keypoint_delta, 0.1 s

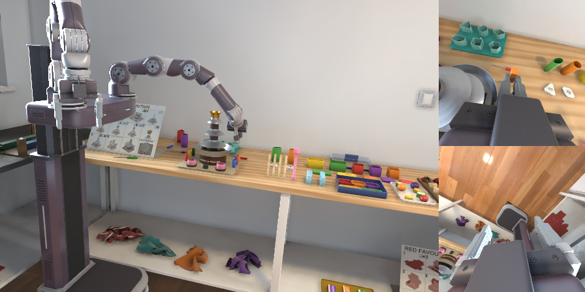R -388 201 933, 0 100 0, -87 0 -49, 94. L 125 371 1681, 20 62 76, 97 0 -26, 11. Base. Camera 1337, 1 25 97, 100 -6 0

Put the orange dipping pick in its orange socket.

R500500500 L502503499495500501504500499 B500500500
